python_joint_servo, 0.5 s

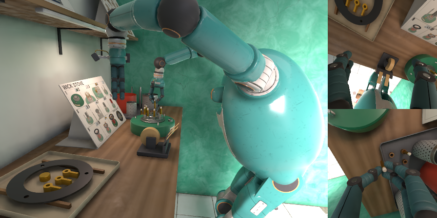R joints 119 73 -107 96 106 -66 43, 541 -277 117, 7 2 -100, 100 -3 7, 0, tips 0 -8 146, 12 12 147, -12 5 146. L joints 128 80 -94 96 -67 91 -19, 501 287 263, 1 0 -100, 50 -87 1, 126, tips 0 75 145, 12 -74 147, -12 -74 147. Torso joints 435. Base. Camera 148 945 386, 26 -94 -24, -96 -27 4
right.servo_j([2.084, 1.275, -1.871, 1.671, 1.843, -1.159, 0.759])
right.gripper.move(0.000)
right.move_thumb(0.000, -0.008, 0.146)
right.move_index(0.012, 0.012, 0.147)
right.move_middle(-0.012, 0.005, 0.146)
left.servo_j([2.231, 1.390, -1.644, 1.667, -1.175, 1.590, -0.335])
left.gripper.move(0.126)
left.move_thumb(0.000, 0.075, 0.145)
left.move_index(0.012, -0.074, 0.147)
left.move_middle(-0.012, -0.074, 0.147)
torso.move(0.435)
base.move(0.000, 0.000, 0.000)

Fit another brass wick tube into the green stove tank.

right.servo_j([2.177, 1.161, -1.796, 1.851, 1.864, -1.192, 0.719])
right.move_thumb(0.000, -0.003, 0.144)
right.move_index(0.012, 0.006, 0.145)
left.servo_j([2.233, 1.391, -1.643, 1.668, -1.175, 1.591, -0.334])
